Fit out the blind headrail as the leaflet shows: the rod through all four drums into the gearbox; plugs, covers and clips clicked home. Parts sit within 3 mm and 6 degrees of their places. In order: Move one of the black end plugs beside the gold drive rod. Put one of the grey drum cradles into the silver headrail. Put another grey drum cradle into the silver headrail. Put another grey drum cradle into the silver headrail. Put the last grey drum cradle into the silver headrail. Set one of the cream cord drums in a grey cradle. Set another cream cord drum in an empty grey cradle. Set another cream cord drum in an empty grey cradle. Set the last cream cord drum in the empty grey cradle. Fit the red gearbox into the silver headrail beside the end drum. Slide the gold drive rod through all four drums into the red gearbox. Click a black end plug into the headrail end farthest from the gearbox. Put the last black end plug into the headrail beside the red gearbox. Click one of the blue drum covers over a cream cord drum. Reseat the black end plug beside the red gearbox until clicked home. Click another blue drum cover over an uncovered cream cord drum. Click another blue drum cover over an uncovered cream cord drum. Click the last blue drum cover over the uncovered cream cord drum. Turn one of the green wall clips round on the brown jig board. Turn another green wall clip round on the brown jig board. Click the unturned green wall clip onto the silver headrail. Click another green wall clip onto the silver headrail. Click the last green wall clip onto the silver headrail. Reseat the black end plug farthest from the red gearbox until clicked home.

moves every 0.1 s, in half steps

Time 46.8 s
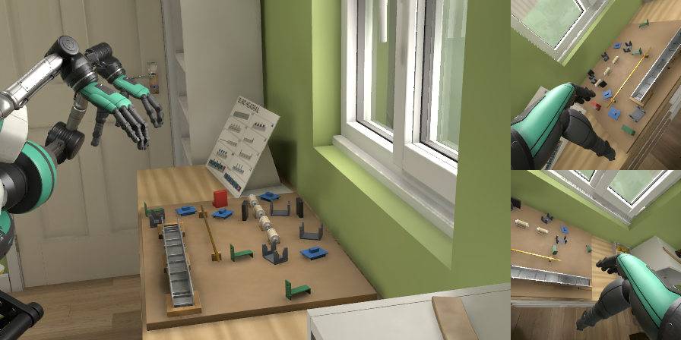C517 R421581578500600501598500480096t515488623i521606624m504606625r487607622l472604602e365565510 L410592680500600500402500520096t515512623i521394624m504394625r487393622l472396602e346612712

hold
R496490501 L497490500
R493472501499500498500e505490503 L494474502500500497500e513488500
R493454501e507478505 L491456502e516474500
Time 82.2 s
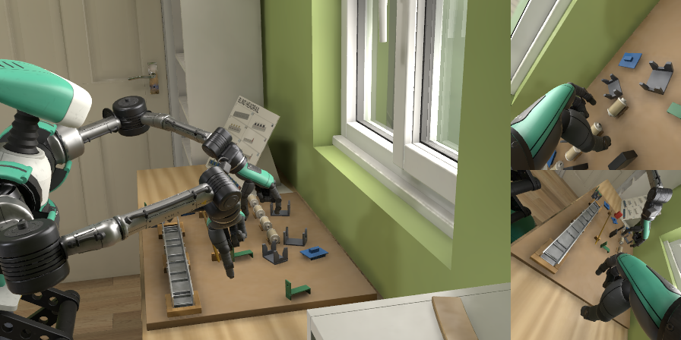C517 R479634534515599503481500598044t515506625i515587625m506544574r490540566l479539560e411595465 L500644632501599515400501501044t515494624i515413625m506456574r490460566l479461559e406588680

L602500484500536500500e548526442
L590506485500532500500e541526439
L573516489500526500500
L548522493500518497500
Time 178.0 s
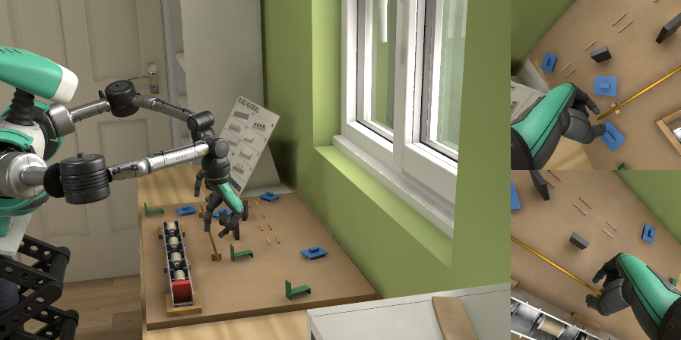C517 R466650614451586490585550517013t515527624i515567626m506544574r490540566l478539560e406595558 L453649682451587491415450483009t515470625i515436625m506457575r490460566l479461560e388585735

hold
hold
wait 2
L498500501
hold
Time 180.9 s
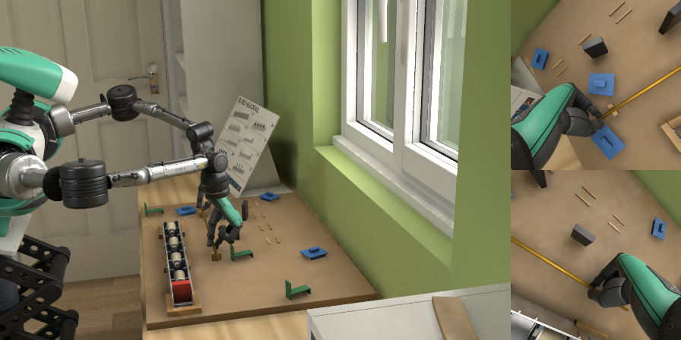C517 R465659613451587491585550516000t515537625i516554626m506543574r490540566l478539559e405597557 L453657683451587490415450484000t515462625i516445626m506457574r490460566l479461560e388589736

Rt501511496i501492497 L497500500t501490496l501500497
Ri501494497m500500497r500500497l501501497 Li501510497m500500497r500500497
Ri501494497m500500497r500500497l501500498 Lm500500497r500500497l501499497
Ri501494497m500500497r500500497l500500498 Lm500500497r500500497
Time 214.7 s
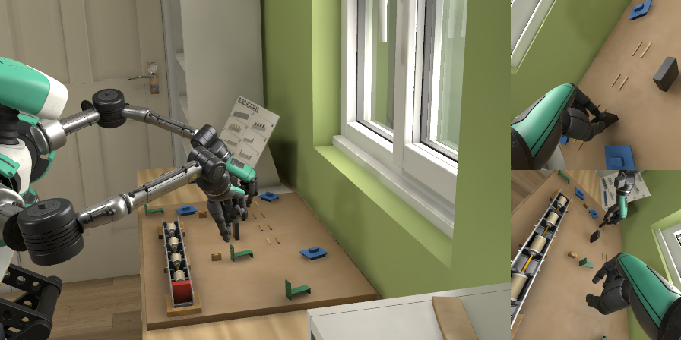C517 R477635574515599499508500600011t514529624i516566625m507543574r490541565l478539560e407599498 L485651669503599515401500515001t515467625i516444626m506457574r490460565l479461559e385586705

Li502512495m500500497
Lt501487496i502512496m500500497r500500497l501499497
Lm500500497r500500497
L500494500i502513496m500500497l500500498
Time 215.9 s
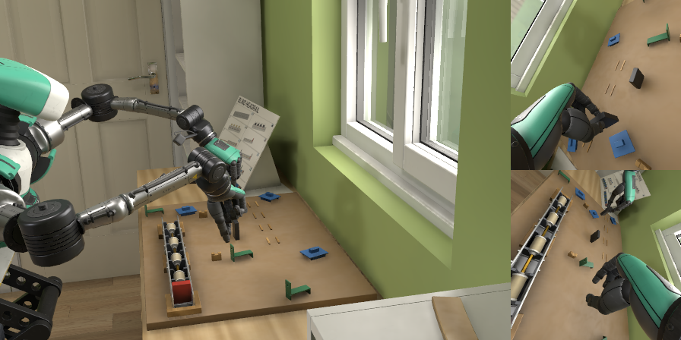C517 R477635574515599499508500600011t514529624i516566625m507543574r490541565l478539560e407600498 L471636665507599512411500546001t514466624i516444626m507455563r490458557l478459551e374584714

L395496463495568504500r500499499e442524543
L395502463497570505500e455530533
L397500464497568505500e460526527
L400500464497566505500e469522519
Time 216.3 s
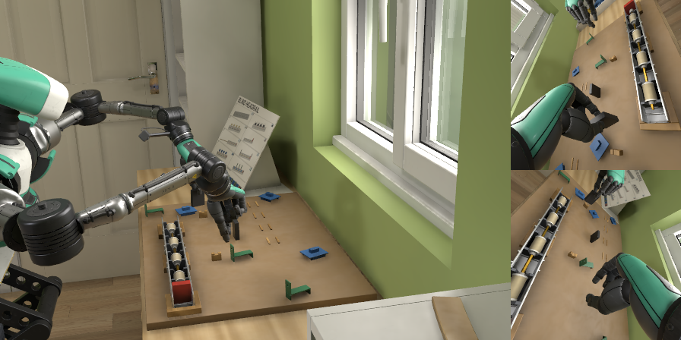C517 R477635574515599499508500600011t514529624i516566625m507544574r490541565l478539560e407599498 L450636657510599507443500582001t514466624i516444626m507455563r490458556l478459551e364589721

L413500467497558505500e477514513
L428504473497548505500
L450510481498536504500
L469524489500524503500
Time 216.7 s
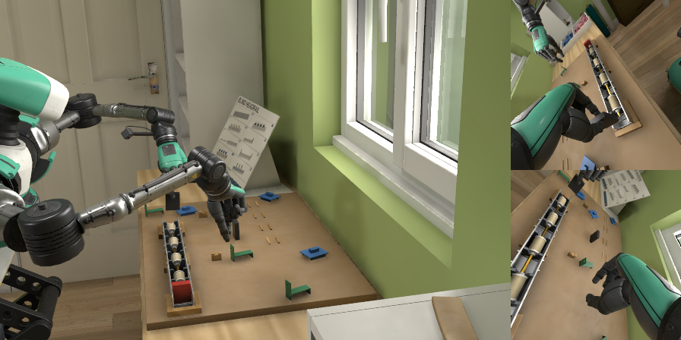C517 R477635574515599499508500600011t514529624i516566625m507543574r490541565l478539560e407600498 L435637651509600502476500597001t514466624i516444626m507455563r490458556l478459551e360592724

L486518496
hold
L499500498500500503500
hold
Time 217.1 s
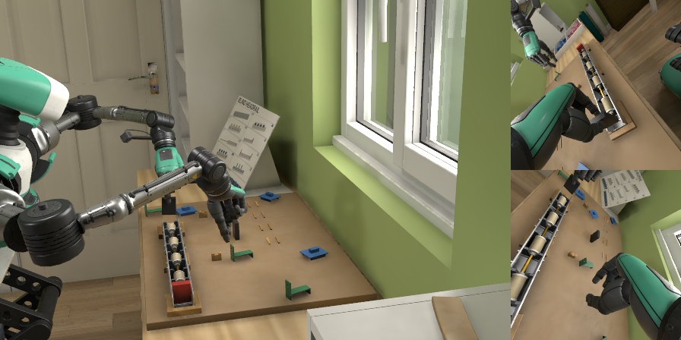C517 R477635574515599499508500600011t514529624i516566625m507543574r490541565l478539560e407600498 L433639651508600502480500598001t514466624i516444626m507455563r490458556l478459551e360593724

hold
hold
L501500502494494499500
L501502502489488499500
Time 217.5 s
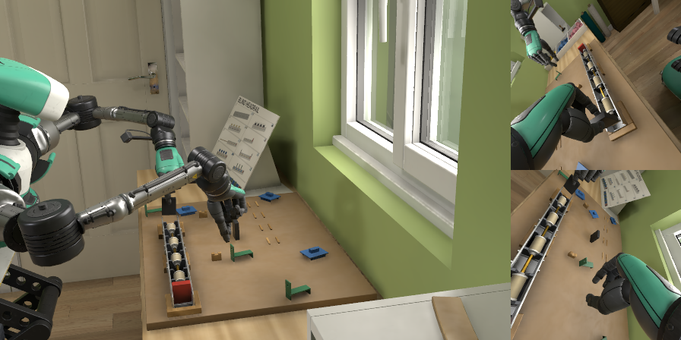C517 R477635574515599499508500600011t514529624i516566625m507543574r490541565l478539560e407600498 L433640651508600499478502597001t514466624i516444626m507455563r490458556l478459551e359593724

L500506503
L498510501
L500508500499500498500t503488497m500500499r500499500l500499500
L502504499
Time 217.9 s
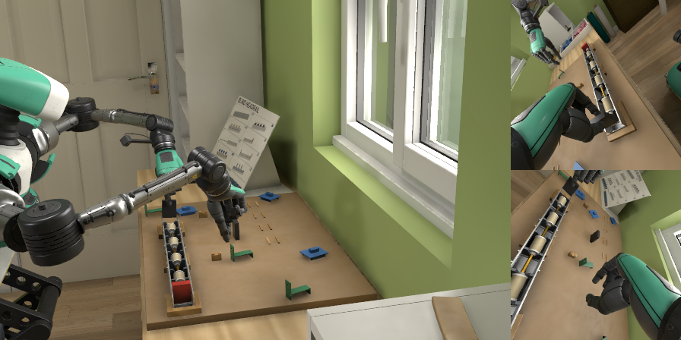C517 R477635574515599499508500600011t514529624i516566625m507543574r490541565l478539560e407600498 L433641651509600497475505597001t515466624i516444626m507455563r490457556l478458551e358594725

L503504500
L501506502
L498508501502500499500
L494508499501500494500
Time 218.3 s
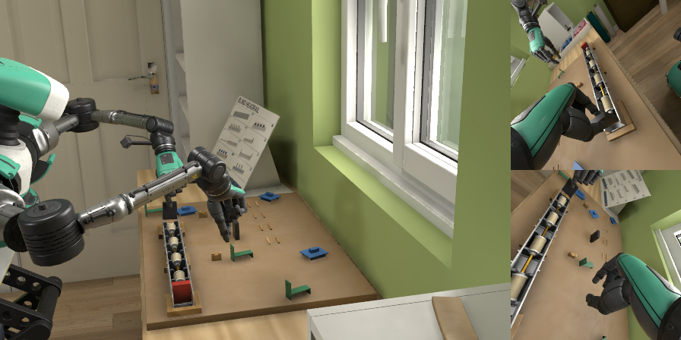C517 R477635574515599499508500600011t514529624i516566625m507543574r490541565l478539560e407600498 L433643651509600497475505597001t515466624i516444626m507455563r490457556l478458551e358595725

L493510498501500492500
L493510498503500490500
L496510498505500493500
L498510497506500498500
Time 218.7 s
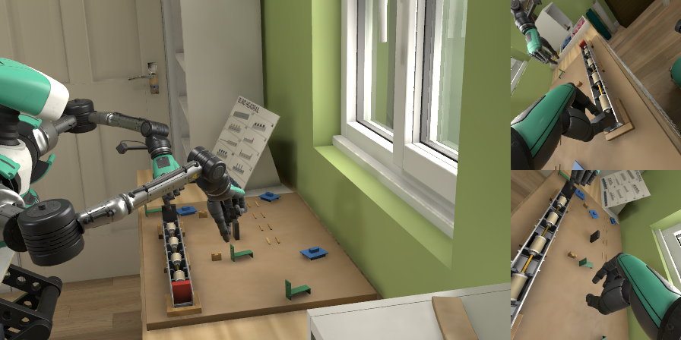C517 R477635574515599499508500600011t514529624i516566625m507543574r490541565l478539560e407600498 L433645650515599499476504597001t515466624i516444626m507455563r490457556l478458551e355596726

L499510496506500501500
L500510497508500501500
L499510496508500501500
L501510494508500501500
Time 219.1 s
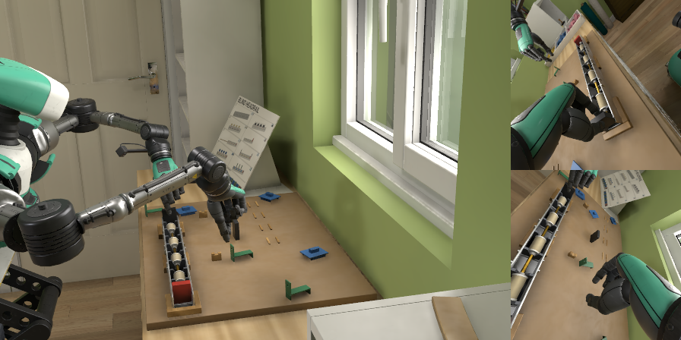C517 R477635574515599499508500600011t514529624i516566625m507543574r490541565l478539560e407600498 L433647650514599505476499597001t515466624i516444626m507455563r490457556l478458551e358595725

L499510496e511492494
L499510498
L499508498
L499506498
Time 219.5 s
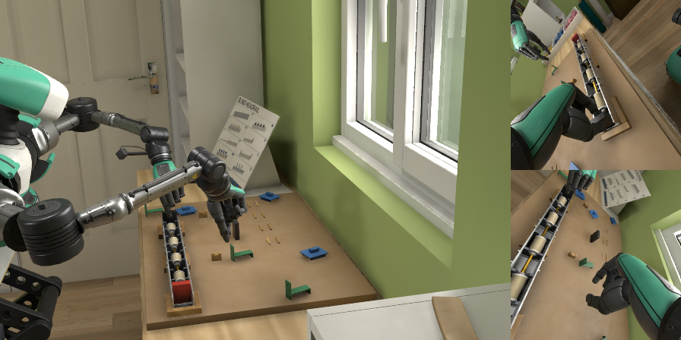C517 R477635574515599499508500600011t514529624i516566625m507543574r490541565l478539560e407599498 L433649649514599506475497597001t515466624i516444626m507455563r490457556l478458551e359594724

L500506500498500501500
L498508504494500499500
L500500500500500500500
hold
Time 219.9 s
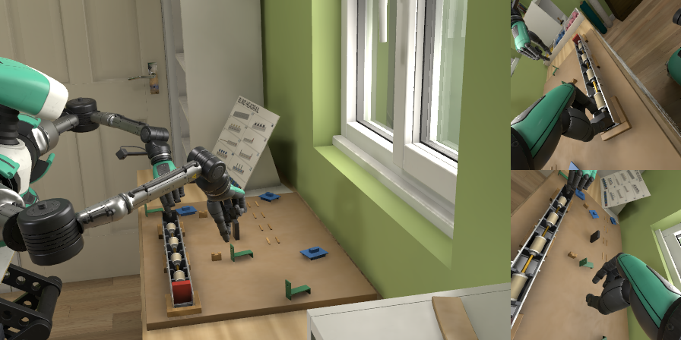C517 R476635574515599499508500600011t514529624i516566625m507543574r490541565l478539560e407599498 L433649649514599506476498597001t515466624i516444626m507455562r490457556l478458551e358595725

hold
hold
hold
hold
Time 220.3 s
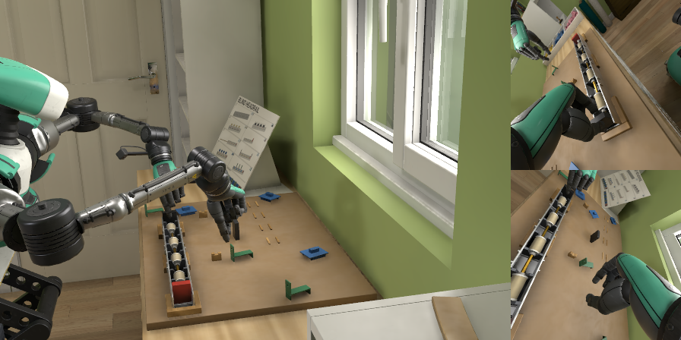C517 R476635574515599499508500600011t514529624i516566625m507543574r490541565l478539560e407599498 L433649649514599506475498597001t515466624i516444626m507455562r490457556l478458551e359595724

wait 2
L500498500
L500492500
L500488500
L500486500
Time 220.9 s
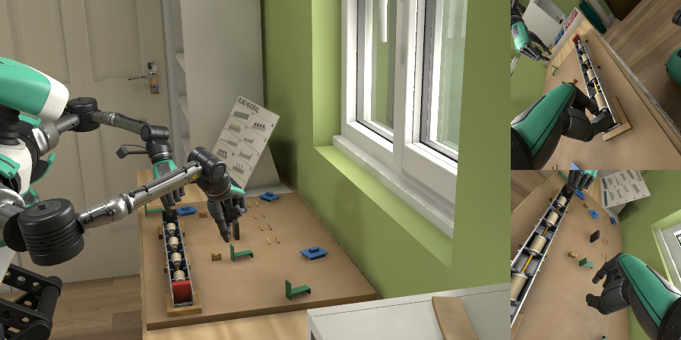C517 R477635574515599499508500600011t514529624i516566625m507543574r490541565l478539560e407599498 L433648649514599506476498597001t515466624i516444626m507455562r490457556l478458551e359594724

L500486500
L500486500
L500488500
L498488501
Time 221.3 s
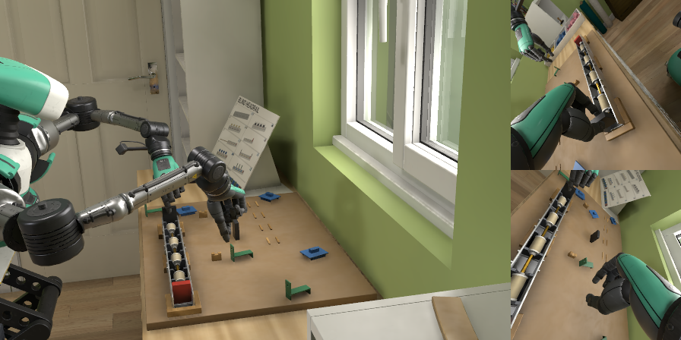C517 R477635574515599499508500600011t514529624i516566625m507543574r490541565l478539560e407599498 L433645649514599506475498597001t515466624i516444626m507455562r490457556l478458551e359594724

L498488501
L500486500
L500486500t501487496
L499488498
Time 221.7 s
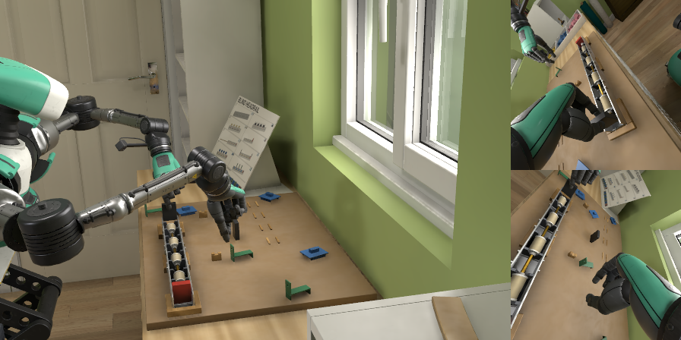C517 R477635574515599499508500600011t514529624i516566625m507543574r490541565l478539560e407599498 L433643650514599506475498597001t515466624i516444626m507455562r490457556l478458551e358593724

L499488498
L500488500
L500488500
L500488500
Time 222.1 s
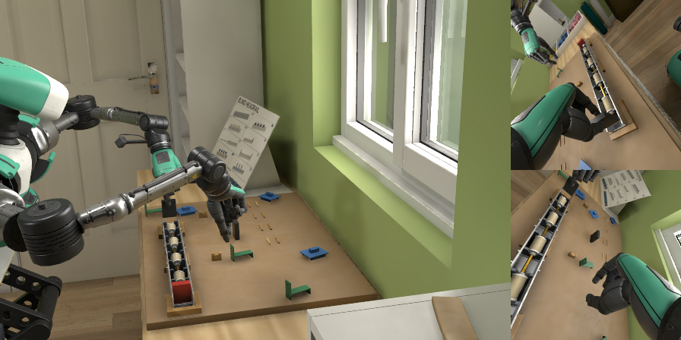C517 R477635574515599499508500600011t514529624i516566625m507543574r490541565l478539560e407599498 L433640649514599506475498597001t515466624i516444626m507455562r490457556l478458551e358593724

L501488502498500501500
L502494506490500503500
L502500509485500507500
hold
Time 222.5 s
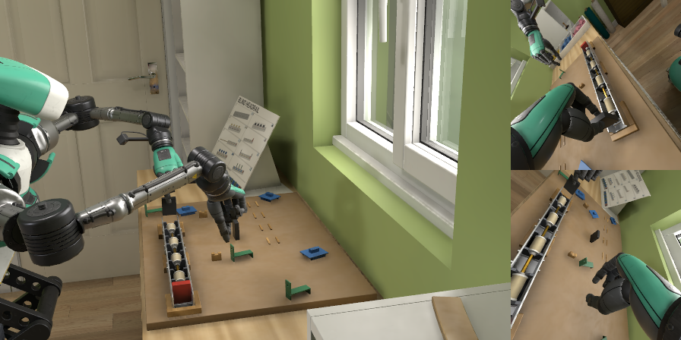C517 R477635574515599499508500600011t514529624i516566625m507543574r490541565l478539560e407599498 L433639650511599500475503597001t515466624i516444626m507455562r490457556l478458551e358594725

L501500502496500501500
L500500500
hold
L500500500501502502500
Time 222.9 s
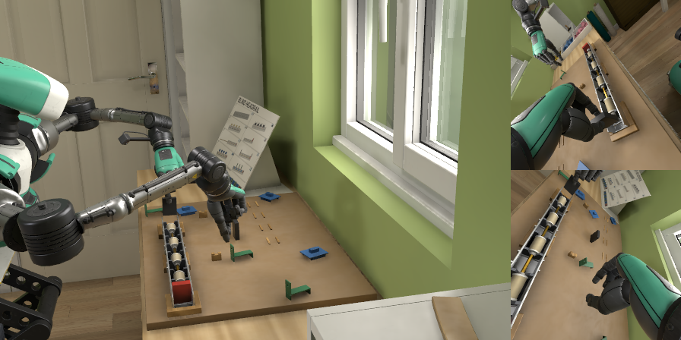C517 R477635574515599499508500600011t514529624i516566625m507543574r490541565l478539560e407599498 L433639650511599498476505597001t515466624i516444626m507455562r490457556l478458551e357594725

L500502500501502504500
L500504500502504506500
L500508500
L500510500
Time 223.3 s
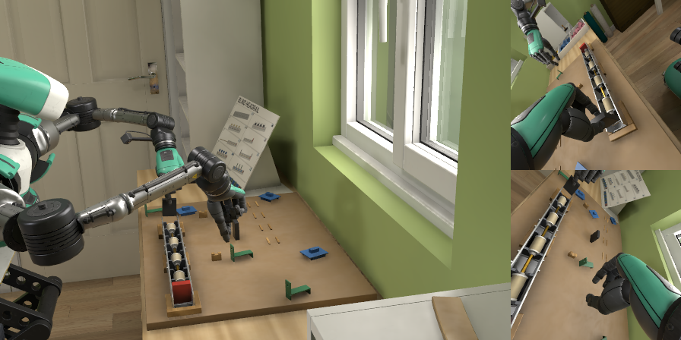C517 R477635574515599499508500600011t514529624i516566625m507543574r490541565l478539560e407599498 L433640650508600499478503597001t515466624i516444626m507455562r490457556l478458551e359594724

L500508500
L503504500
L503504500e502494499
L500506500
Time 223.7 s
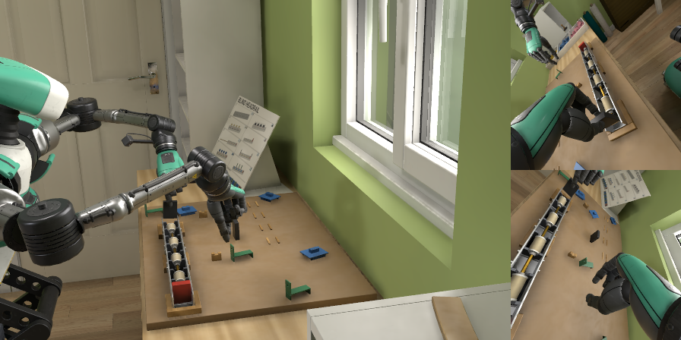C517 R477635574515599499508500600011t514529624i516566625m507543574r490541565l478539560e407599498 L434642651508600499478503597001t515466624i516444626m507455562r490457556l478458551e359594724

L497506500500500497500
L494510499501500494500
L494510499501500492500
L493510498503500490500
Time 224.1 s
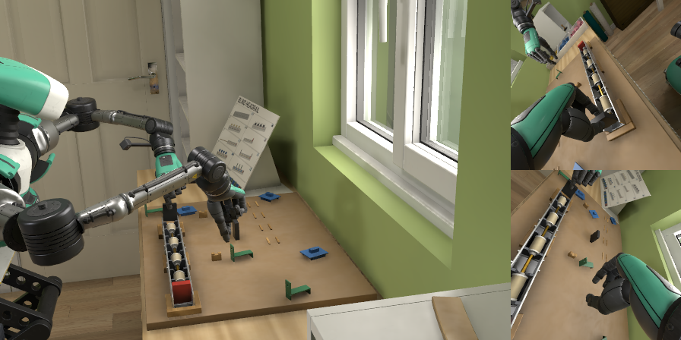C517 R477635574515599499508500600011t514529624i516566625m507543574r490541565l478539560e407599498 L433644650511599499478503597001t515466624i516444626m507455562r490457556l478458551e358595725

L496510498505500493500
L498510497506500498500
L499510496506500501500
L500510497507500502500
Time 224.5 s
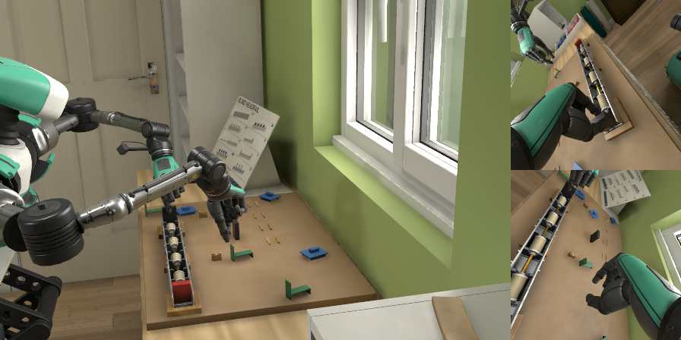C517 R477635574515599499508500600011t514529624i516566625m507543574r490541565l478539560e407599498 L433646650514599503478500597001t515466624i516444626m507455562r490457556l478458551e358595725

L500510497508500501500
L501510494508500501500
L499510496506500501500
L499512498
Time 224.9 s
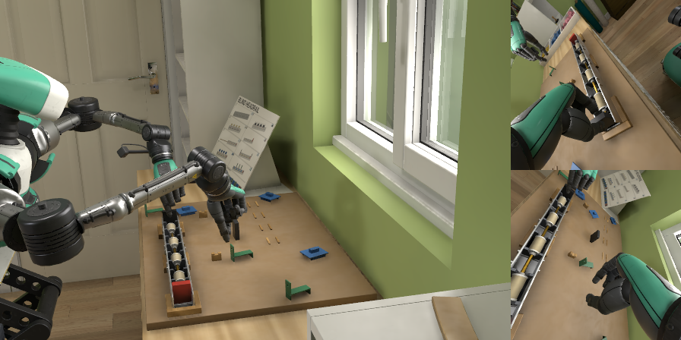C517 R477635574515599499508500600011t514529624i516566625m507543574r490541565l478539560e407599498 L433649650513599509478495597001t515466624i516444626m507455562r490457556l478458551e360594724

L499510498
hold
L500502500497500500500
L500502503492500499500
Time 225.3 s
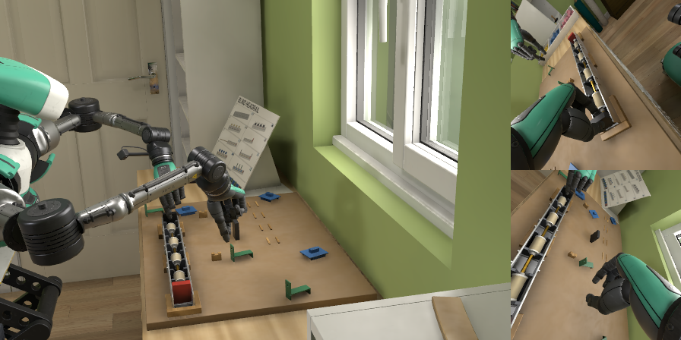C517 R477635574515599499508500600011t514529624i516566625m507543574r490541565l478539560e407599498 L433650649513599508478495597001t515466624i516444626m507455562r490457556l478458551e360595724

L498504507489500499500
L499506508488500497500
hold
L500504503
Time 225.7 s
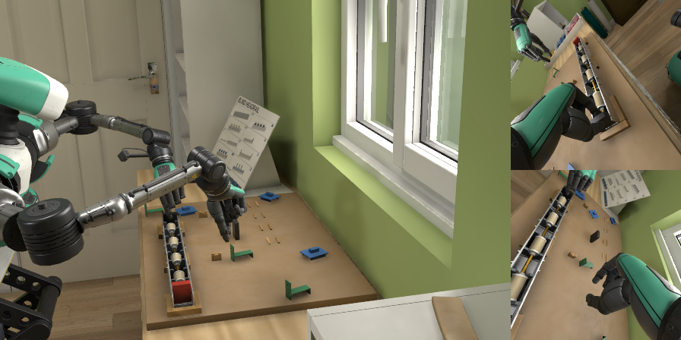C517 R476635574515599499508500600011t514529624i516566625m507543574r490541565l478539560e407599498 L433651650515599501478503597001t515466624i516444626m507455562r490457556l478458551e357597725

hold
hold
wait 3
L500506500t504478492i504521491m500500501l500501501
L500514500t505467485i506532483r500500501
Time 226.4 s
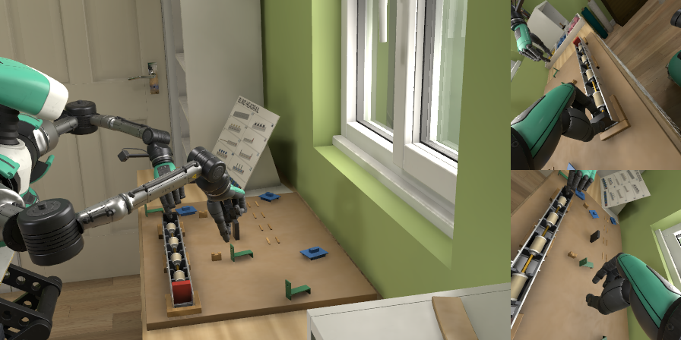C517 R476635574515599499508500600011t514529624i516566625m507543574r490541565l478539560e407599498 L433651650515599501478503597001t515466624i516444626m507455563r490457556l478458551e357597725

L499524498t506465483i508534480
L498532501498500501500r499500500l501500499
L498536501t505467483i507535479
L498534501m500500499r500500499
